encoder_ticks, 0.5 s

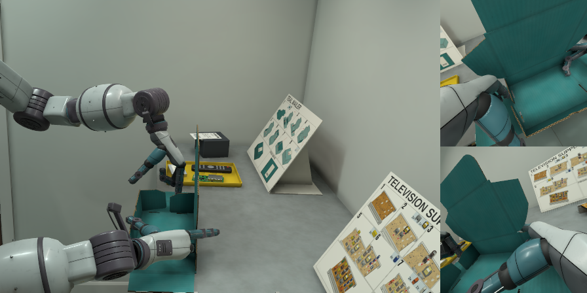R joints 12 13 -2 101 59 -46 17, 650 -112 846, 18 84 -52, 98 -16 8, 119, tips 82 -38 127, 42 168 130, 7 63 148. L joints 48 34 -41 100 50 -87 36, 641 120 893, -40 -15 -91, -91 18 37, 86, tips 21 14 152, 21 -130 153, 9 -55 93. Torso joints 543. Base. Camera 460 -1100 1439, 27 91 -31, 96 -26 8
2188,2193,2026,3201,2716,1529,2240,119,82,-38,127,42,168,130,7,63,148,2597,2432,1583,3190,2612,1063,2461,86,21,14,152,21,-130,153,9,-55,93,543,0,0,2048

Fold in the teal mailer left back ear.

2188,2192,2019,3178,2745,1561,2182,119,60,-40,135,40,167,132,6,74,154,2650,2357,1515,3174,2525,992,2512,86,21,14,152,22,-130,153,9,-55,93,541,0,0,2048
